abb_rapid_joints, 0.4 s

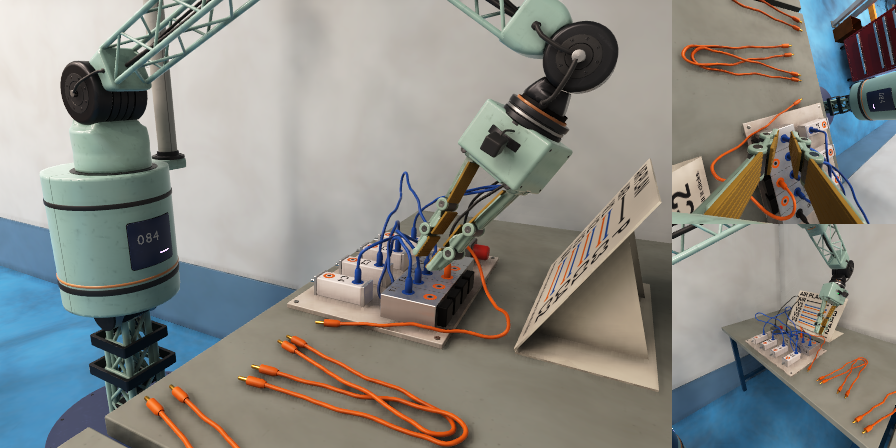R joints 1 60 65 -3 86 -69, 854 -26 947, -51 -5 -86, -81 36 46, 22. Torso joints 155. Base. Camera 1077 -735 1208, -48 83 -29, 87 50 0
MoveAbsJ [0.6,59.9,64.9,-2.9,86.0,-69.2], vmax, fine, tool0;
g_MoveTo 22.5;
Set_torso [154.9];
Set_base [0.0,0.0,0.0];

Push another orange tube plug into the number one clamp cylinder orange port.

MoveAbsJ [0.3,62.1,64.1,-7.3,92.9,-54.0], vmax, fine, tool0;
g_MoveTo 53.1;
Set_base [0.0,0.1,0.0];
